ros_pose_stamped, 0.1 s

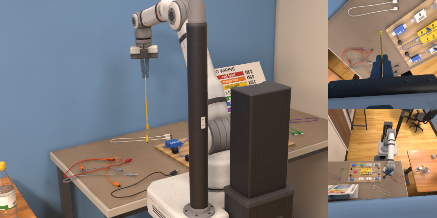R 625 -23 1163, -1 -1 -100, -44 -90 1, 3. Base. Camera -1044 737 1576, 85 -43 -29, -46 -89 -3
pose: {position: {x: 0.6254, y: -0.0234, z: 1.1628}, orientation: {x: 0.974, y: -0.225, z: -0.002, w: 0.003}}
gripper: {position: 0.0027}
base: {forward: 0.0000, left: 0.0000, turn_left: 0.000}

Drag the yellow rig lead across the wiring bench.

pose: {position: {x: 0.6280, y: -0.0190, z: 1.1516}, orientation: {x: 0.974, y: -0.225, z: -0.002, w: 0.003}}
gripper: {position: 0.0045}
